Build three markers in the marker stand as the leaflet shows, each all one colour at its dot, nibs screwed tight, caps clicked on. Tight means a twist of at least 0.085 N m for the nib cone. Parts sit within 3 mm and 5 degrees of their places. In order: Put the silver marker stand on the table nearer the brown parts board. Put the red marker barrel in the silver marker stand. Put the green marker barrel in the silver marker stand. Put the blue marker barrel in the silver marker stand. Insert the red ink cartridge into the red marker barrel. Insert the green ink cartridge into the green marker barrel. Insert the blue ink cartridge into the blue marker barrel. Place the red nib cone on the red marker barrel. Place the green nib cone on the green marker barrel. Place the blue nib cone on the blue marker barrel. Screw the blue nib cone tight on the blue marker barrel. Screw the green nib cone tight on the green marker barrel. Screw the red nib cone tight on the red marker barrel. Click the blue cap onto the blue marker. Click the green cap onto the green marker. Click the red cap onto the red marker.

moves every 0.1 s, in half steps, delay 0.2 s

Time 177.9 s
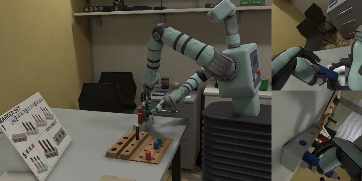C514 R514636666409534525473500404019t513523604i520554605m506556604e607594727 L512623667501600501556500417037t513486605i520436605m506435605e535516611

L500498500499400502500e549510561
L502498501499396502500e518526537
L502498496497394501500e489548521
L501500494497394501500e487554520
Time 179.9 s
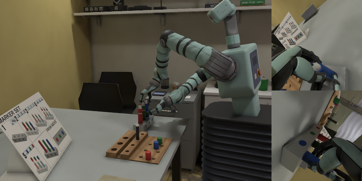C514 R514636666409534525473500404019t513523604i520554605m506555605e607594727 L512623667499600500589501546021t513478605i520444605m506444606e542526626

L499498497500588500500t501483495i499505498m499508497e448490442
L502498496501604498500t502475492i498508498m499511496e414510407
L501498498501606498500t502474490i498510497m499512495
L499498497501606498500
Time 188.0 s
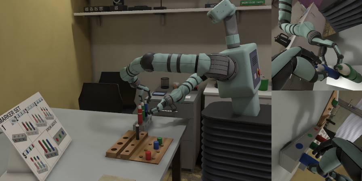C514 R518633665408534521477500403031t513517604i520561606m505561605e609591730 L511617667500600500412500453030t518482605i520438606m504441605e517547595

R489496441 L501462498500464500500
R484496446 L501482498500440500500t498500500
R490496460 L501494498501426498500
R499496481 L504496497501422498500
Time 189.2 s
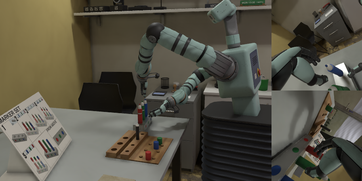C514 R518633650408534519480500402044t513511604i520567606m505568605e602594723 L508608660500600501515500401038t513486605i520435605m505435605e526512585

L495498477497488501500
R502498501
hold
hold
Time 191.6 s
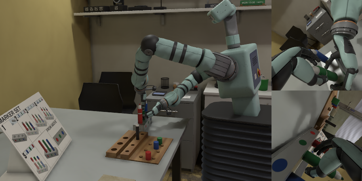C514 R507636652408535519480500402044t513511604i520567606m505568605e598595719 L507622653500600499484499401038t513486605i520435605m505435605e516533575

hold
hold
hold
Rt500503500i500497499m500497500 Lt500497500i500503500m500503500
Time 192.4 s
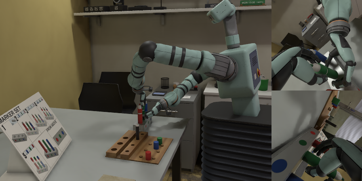C514 R507636652408534519480500402036t513515604i520563605m505564605e598595719 L507622653500600500481500402030t513482605i520439605m505439605e515535573

Rt500503500i500496500m500495500 Lt500496500i500505500m500505500
Rt500503500i500496500m500495500 Lt500495500i500505500m500506500
Rt500503500i500496500m500495500 Lt500495500i500505500m500503500
Rt500503500i500496500m500495500 Lt499500500i500506500m500500499
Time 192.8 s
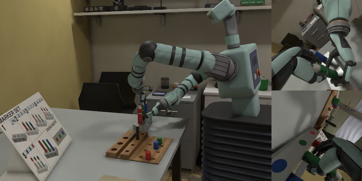C514 R507636652408534519480500402028t513518604i520559605m505558605e598595719 L507622653500600500481500402022t513479605i520445605m505444606e515535573

Rt500503500i500496500m500495500 Lt500495498i500502499m500503498
Rt500499500i500496500m500498500 Lt501489497i499504499m500506498
Rt500502500i501500500 Lt501487496i499503498
R502496501t500508498i500498499m500497498 Lt501488497i499504498
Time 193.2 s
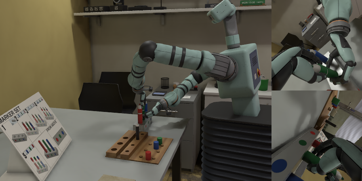C514 R507636652408534519480500402023t513519604i520555605m505555606e598595719 L507622653500600500481500402020t513478604i520446606m505445605e515535573

Rt501515497i499496499m500494498 Lm500506498
Rt501515496i499494498m500493497 L503496499500508500500i499505499
Ri499493498m499492497 L503496499500544500500
Rt501514497i499492498 L501496498499582502500
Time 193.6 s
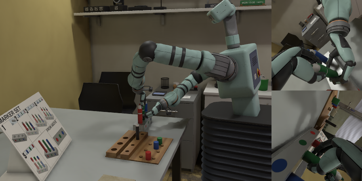C514 R507636652408534519480500402020t513522604i520555605m506555605e598595719 L507622653500600500478500402019t513477604i520446605m506445606e515536573

L501498498500598500500i499506498m499507497
L502498501500600500500t500487497i499507498m499508497
L502498501498600499500t500485496
L503498499498600499500
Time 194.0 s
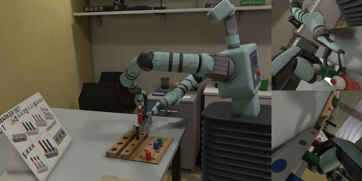C514 R507636652408535519480500402020t513522604i520555605m505554605e597595719 L506622653499600500421500439019t514477604i520446605m505445605e513548580

L504498500499602502500
L504496500499602502500i499507498
L503496499496600503500
L502496501498600504500
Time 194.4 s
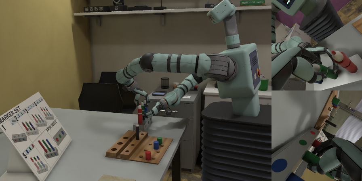C514 R507636652408534519480500402020t513522604i520555605m505554605e598595719 L506622652501600501401501512018t513477604i520446605m505445605e518551601

L503498499498602504500
L504498497498602504500e539482558
L504496497498602504500
L502496496498602504500
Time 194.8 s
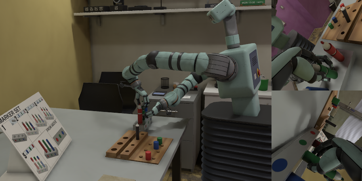C514 R507636652408534519480500402020t513521605i520555605m505554605e598595719 L506622653500600501438500578018t513477604i520446605m505445605e526548615

L499498497498602504500
L499498497499602502500
L499496497499602502500
L501496498499600502500
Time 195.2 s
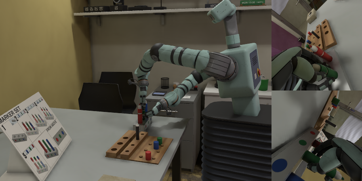C514 R507636652408534519480500402020t513522605i520555605m505554605e598595718 L506623653500600500511500599018t513477604i520446605m505445605e530539618

L501496498499598502500
L501496498500600500500
L500496496500600500500
L500498496502600501500
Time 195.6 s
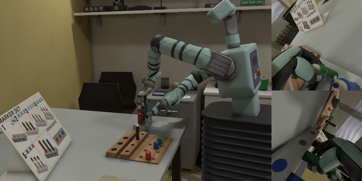C514 R507636652408534519480500402020t513522604i520555605m505554605e598595719 L506623653500600499578500563018t514477604i520446605m505445605e530529613

L499498497500600500500
L501496498500600500500
L501498498501602498500t499485496e473492433
L502498496501594498500e459516412
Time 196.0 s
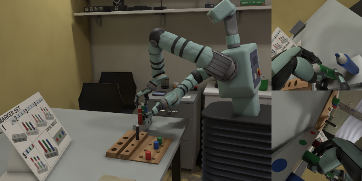C514 R507636652408534519480500402020t513522604i520555605m505555605e598594718 L506622653499600499600501490018t514477604i520446605m505445605e527522603

L500496496502558501500
hold
L503498499501502498500
hold
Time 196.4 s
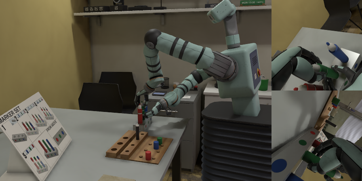C514 R507636652408534519480500402020t513522604i520555605m505555605e598594719 L506623652499600500585501448018t513477605i520446605m505445605e522523591

hold
L501496498t499489497i500505498m500506498
Lt500496499i500502499m500502499
Lt500501500i500499500m500499500
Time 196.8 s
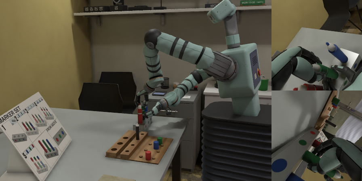C514 R507636652408534519480500402020t513522604i520555605m505555605e598595718 L506622653500600500585500448019t513477605i520446605m505445605e521523591

L503496499500494500500t500501500i499499500m500499500
L503496499500458500500t500502500i499498500m500498500
L500498500500418500500t500502500i500498500m500498500
L502498501499402502500t500505500i500494500m500494500
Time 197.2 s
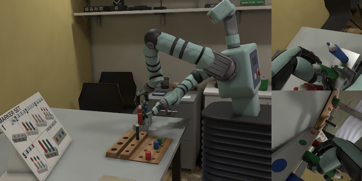C514 R507636652408534519480500402020t513522604i520555605m505555605e598594719 L506622652500600500592500460022t513479605i520444605m505443606e522523593

L504498500499398502500t500508500i500491500m500492500
L505498498499398502500i500493500
L504498497500398500500t500503500
L503496499500398500500
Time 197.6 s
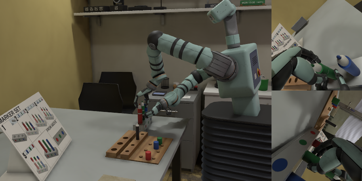C514 R507636652408534519480500402020t513521605i520555605m505554605e598595719 L506623652500600500594500535037t513486605i520436605m505436606e526527607

Rt500515496m500493498 L503496499500400500500
L503496499500400500500
L503498499499400502500
L503498499499402502500
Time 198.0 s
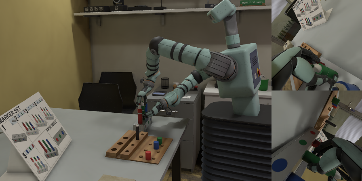C514 R507636652408534519480500402020t513522605i520555605m505554605e598595719 L506622652500600500541500591038t513486605i520435605m505435606e528536615

L503498499500402500500
L501498498500400500500
L502498496502400501500
L502498496502402501500
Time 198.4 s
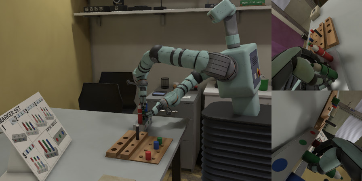C514 R507636652408534519480500402020t513522605i520555605m505554606e598595719 L506623653500600499464501593038t513486605i520435605m505435606e528546617

L502498496500402500500
L502498496501402498500
L503498495503402499500
L503496495502402501500
